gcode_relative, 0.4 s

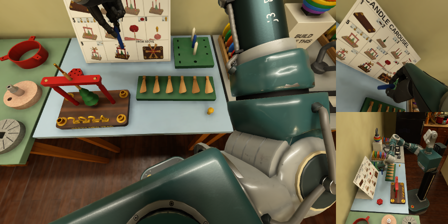R 571 -38 1034, -14 -19 -97, 82 -57 -1, 3, tips 16 33 124, 16 59 125, 6 44 71, -10 41 62, -21 40 57. Base. Camera 109 -26 1321, 38 -17 -91, -40 -92 0

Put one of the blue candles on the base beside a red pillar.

G91 G1 X-2.3 Y100.3 Z-0.7 A0.1 B0.2 C10.2 S0.3
